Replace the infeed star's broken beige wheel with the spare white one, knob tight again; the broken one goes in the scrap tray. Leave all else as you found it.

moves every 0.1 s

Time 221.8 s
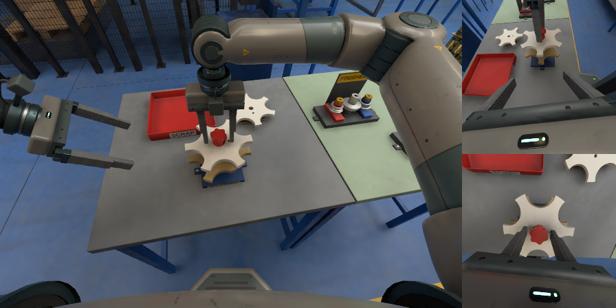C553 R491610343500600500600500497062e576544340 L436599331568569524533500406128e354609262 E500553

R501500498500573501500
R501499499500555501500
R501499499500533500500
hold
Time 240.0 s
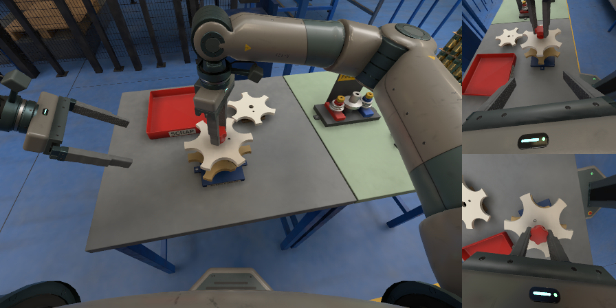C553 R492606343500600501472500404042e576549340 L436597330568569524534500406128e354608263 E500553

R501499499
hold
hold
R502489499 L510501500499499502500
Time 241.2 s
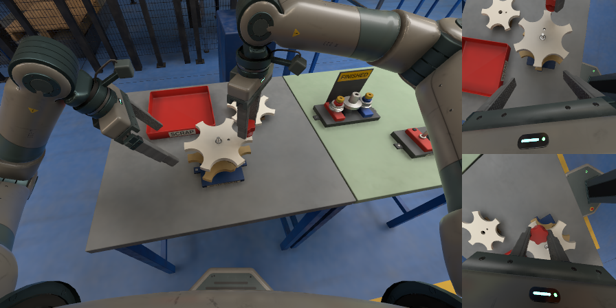C553 R513600343499600501446500416042e597546334 L459602334537591519549499413128e374597305 E500553

R557516497499538499500 L547507502486487524500e565445574
R556521498500539499500 L549509502486488523500e565443564
R554525498500540499500 L549512502486489521500e560445552
R552530499500540500500 L541517501489491516500e547454536
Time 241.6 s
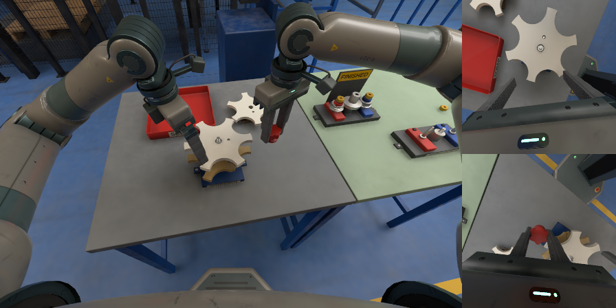C553 R531607343500600500416500446042e613549327 L475605335510599507560500420128e394580327 E500553

R548534498500540500500 L529522500492494511500e531467522
R543540498500539500500 L516521499e514480510
R538546498500537499500 L506517499498498502500e502489503
R531553499500535499500 L501510499e497495500
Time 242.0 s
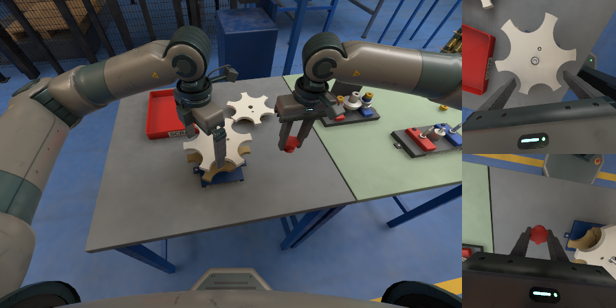C553 R545619343500600500401500487042e626556318 L482612335499600500564501424128e402571333 E500553

R524558499500532500500
R516556499500525500500
R509548499501517500500
R504537499
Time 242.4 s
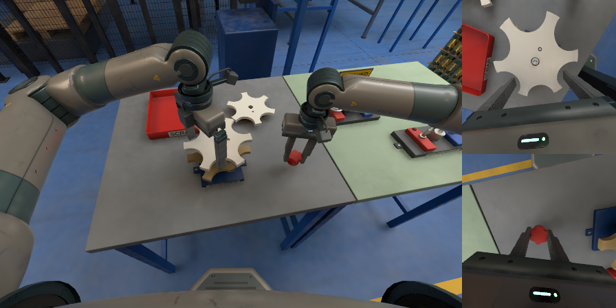C553 R552636343500600499401500517042e631566312 L482613335500600500565500424128e401570333 E500553

R501526499
R499515499
R499508499500500500500
hold
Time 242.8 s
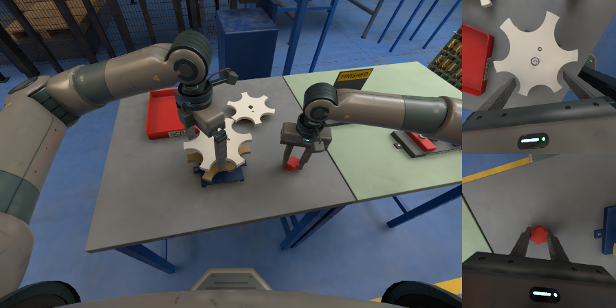C553 R552643343500600500402500520042e631570312 L482613335500600500565500424128e401570333 E500553

hold
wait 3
L498500499
hold
hold
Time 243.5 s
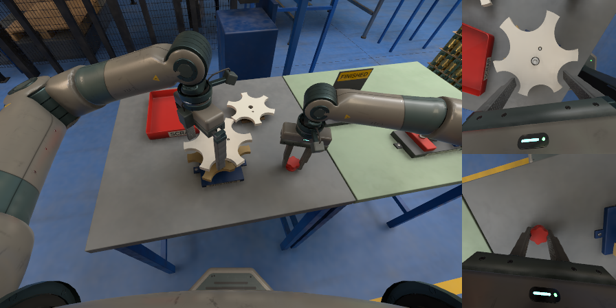C553 R552643343500600500402500520042e631570312 L482613335500600500565500424128e401570333 E500553

hold
hold
R499500499500500500532 L499499500500500500460
L499499500500500500460
L499499499500500500460
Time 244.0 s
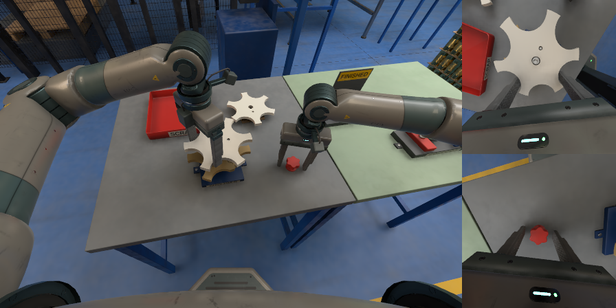C553 R552644343500600500402500520074e631570312 L482613335500600500565500424104e401570333 E500553

L500499499500500500490
R500493499 L500494498500500500490e500493501
R500481499 L500484499500500500490e499479503
R497469498499502500500 L498474499e495461503
